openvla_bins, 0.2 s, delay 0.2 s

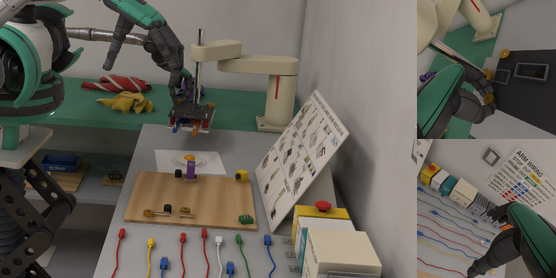R -114 -124 1195, -7 95 31, 100 9 -4, 96, tips 15 -12 123, 21 106 124, 4 106 125, -13 107 122, -28 104 102. L -97 -132 2271, -8 95 32, -77 14 -63, 16, tips 15 -32 124, 24 -62 125, 6 -64 125, -10 -42 57, -22 -41 51. Base. Camera 713, 8 -95 -31

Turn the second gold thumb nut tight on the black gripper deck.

128 128 128 128 128 128 255 128 128 128 128 128 128 128 128 128 128 128 128 128 128 128 128 128 128 127 136 131 39 128 137 130 129 125 129 128 123 130 129 128 128 128 128 128 128 128 128
